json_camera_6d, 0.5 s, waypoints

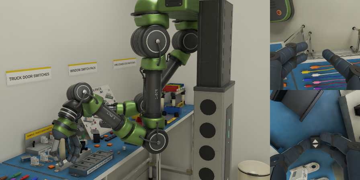R -326 309 1496, 4 99 13, 69 7 -72, 16, tips 0 -16 146, 12 17 147, -12 16 147. L -237 242 1019, 1 99 16, -63 13 -76, 26, tips 0 22 146, 12 -21 147, -12 -21 146. Base. Camera 545, -1 -99 -16
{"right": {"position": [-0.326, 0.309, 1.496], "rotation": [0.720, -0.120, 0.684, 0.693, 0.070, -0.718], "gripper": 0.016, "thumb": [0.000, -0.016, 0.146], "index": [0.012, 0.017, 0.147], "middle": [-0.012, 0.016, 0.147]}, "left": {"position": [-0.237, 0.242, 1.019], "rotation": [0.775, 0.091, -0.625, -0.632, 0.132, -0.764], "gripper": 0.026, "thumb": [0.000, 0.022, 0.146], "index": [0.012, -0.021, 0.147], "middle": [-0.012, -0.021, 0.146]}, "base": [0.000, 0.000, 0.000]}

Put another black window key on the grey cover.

{"right": {"position": [-0.317, 0.293, 1.493], "rotation": [0.726, -0.118, 0.678, 0.687, 0.071, -0.723], "gripper": 0.000, "thumb": [0.000, -0.008, 0.142], "index": [0.012, 0.012, 0.145], "middle": [-0.012, 0.010, 0.144]}, "left": {"position": [-0.236, 0.241, 1.019], "rotation": [0.775, 0.091, -0.626, -0.632, 0.130, -0.764], "gripper": 0.026, "thumb": [0.000, 0.022, 0.146], "index": [0.012, -0.022, 0.147], "middle": [-0.012, -0.021, 0.146]}, "base": [0.000, 0.000, 0.000]}
